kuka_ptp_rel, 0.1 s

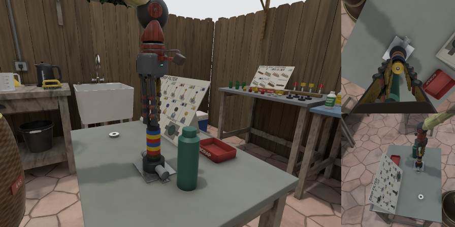R joints 3 16 25 96 0 43 -142, 588 -28 180, 0 0 -100, 65 76 0, 27. Torso joints 244. Base. Camera 481 -540 338, 29 92 -27, 96 -29 2

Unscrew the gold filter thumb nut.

PTP_REL {A1 -0.01, A2 -0.03, A3 0.04, A4 -0.02, A5 0.03, A6 0.00, A7 -6.03}
GRIP(0.0)
